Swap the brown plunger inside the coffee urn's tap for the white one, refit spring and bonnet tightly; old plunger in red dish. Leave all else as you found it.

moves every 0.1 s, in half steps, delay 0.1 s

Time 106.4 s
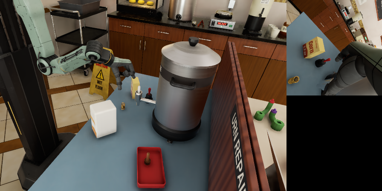C535 R486636475541591488555486582068t519496649i520614650m508552590r487548580e382622487

R476574510482476482500t500504499i500489500
R485576505482476482500t500504499i500490500
R490578503483474484500t500507500i500489500
R494574501483476484500t500510500i500489500
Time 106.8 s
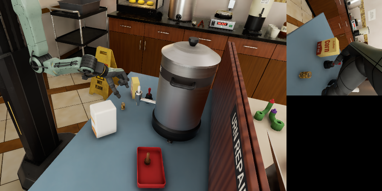C535 R482652477555582485538492592054t520503649i520600650m508552590r487548580e369623494

R498560501485482488500t500510500i500489500
R498542501488486490500t500510500i500495500
R498522501t500510500i500496500
Rt500510500
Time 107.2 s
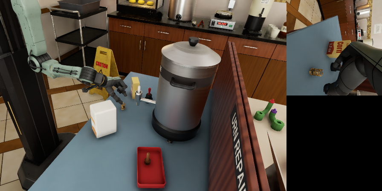C535 R481664477564575485524498597036t520516649i520590650m508552590r487548580e366623496

Rt500500499i500496500
Rt500503499i500492499m500500498r500501498
R500502500i500499500m500501500r500501500
R502518499t500504500m500500501r500500501
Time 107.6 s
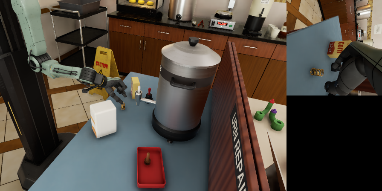C535 R481664477564575485525498597028t520521648i520584650m508552588r486549579e366623496

R502532499i500500499m500500501r500500501
R500536500t499502501i499501500
R499534498
R499532498t500501500
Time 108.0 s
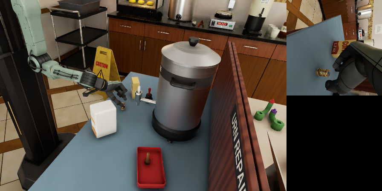C535 R482670477564575485525498597025t519524649i520586650m508552590r486549580e366623496

R500526500i500501500
R498514501
R498504501
hold
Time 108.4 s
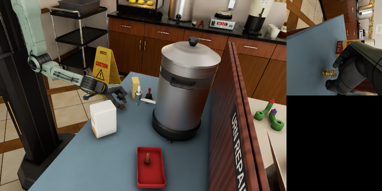C535 R481675477564575485525498597025t520525649i520587650m508552590r486549580e366623496

Rt500502500i500498500
Rt500505500i500495500
hold
Rt500504500i501495500
Rt500504500i501495500
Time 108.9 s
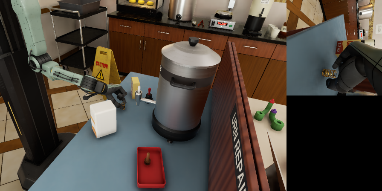C535 R481675477564575485525498597019t520530649i520583650m508552589r486549580e366623496

Ri500495500
Rt500504500i500495500
Rt499504500i500495500
Rt500504500i501495500
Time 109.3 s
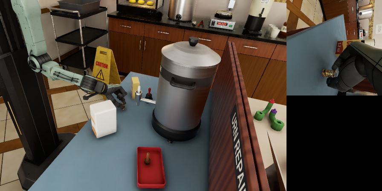C535 R481675477564575485525498597012t520534649i521577650m508552589r486549580e366623496

Rt500504500i501495500
Rt500502499i500497499
Rt501507498i501493498m500500498r500500498
Rt501512496i501488496m500500496r500500496
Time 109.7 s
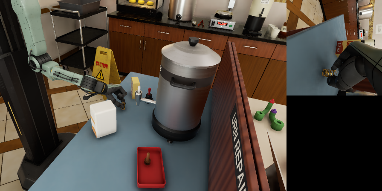C535 R481675477564575485525498597008t519535649i521574650m508552589r486549580e366623496

Rt501514496i502487496
Ri502486496m500500496r500500497
Rm500500496r500500497
Rm500500496r500500497
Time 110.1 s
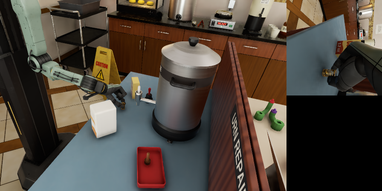C535 R481675477564575485525498597007t519537648i521573650m508553584r487549575e366623496

Rm500500496r500501497
Rm500500496r500501497
R500496500
R500478500500502500500m500500497r500501497
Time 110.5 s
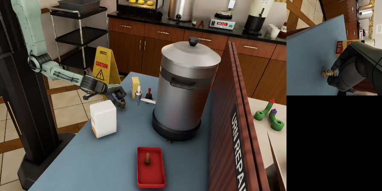C535 R481675477564575485525498597007t519537648i521573650m508553579r486550571e366623496

R501456502500508500500
R501432502500514500500m500501498r500501497
R501412502500516500500
R501402502500518500500
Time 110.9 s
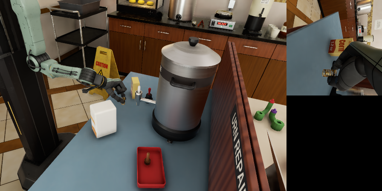C535 R481663477563575480532498595007t519537648i521573650m508553577r486551568e364623497

R502400504500520500500
R504400503500520500500
R510400497500520500500
R529410490500518500500
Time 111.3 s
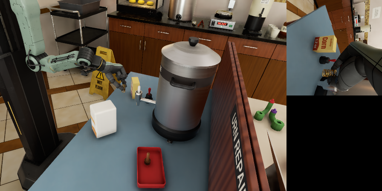C535 R482641477559576471546499589007t519537648i521573650m508554576r486551567e363623497

R550422484500518500500
R561440478500518500500
R562460476501514497500
R555480477501508497500
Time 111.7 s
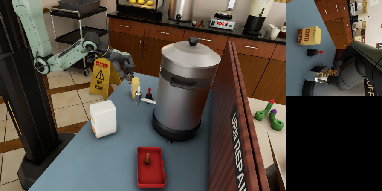C535 R492625472554576463558499582007t519537648i521573650m508554576r486551567e376623492

R546496481
R538506486
R528510488
R514506493
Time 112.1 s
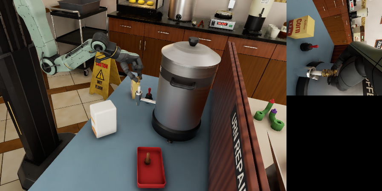C535 R502625468554575462559498580007t519537648i521573650m508554576r486551567e386622488

hold
hold
hold
hold
